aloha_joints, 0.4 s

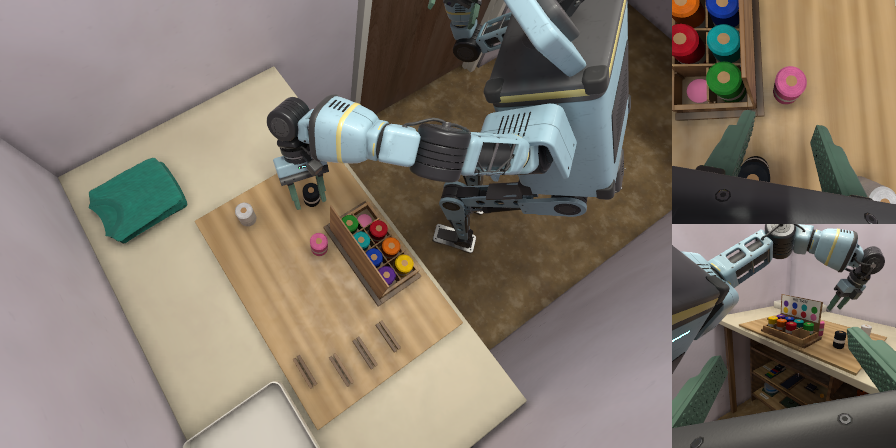R joints 67 7 -1 133 -78 85 -32, 372 -61 243, -12 99 2, 95 11 28, 110. L joints -8 143 20 68 -65 99 133, 521 540 167, -35 39 -85, 75 66 -1, 52. Torso joints 278. Base. Camera 336 867 1051, 11 -31 -94, -93 -38 1
[-0.134, 2.492, 0.346, 1.184, -1.131, 1.726, 2.324, 0.48, 1.176, 0.124, -0.010, 2.319, -1.367, 1.486, -0.559, 1.00, 0.278, 0.000, 0.000, 0.000]

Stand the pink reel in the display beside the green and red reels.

[-0.256, 2.461, 0.306, 0.960, -1.047, 1.782, 2.410, 0.48, 1.175, 0.124, -0.011, 2.318, -1.366, 1.486, -0.560, 1.00, 0.278, 0.000, 0.000, 0.000]
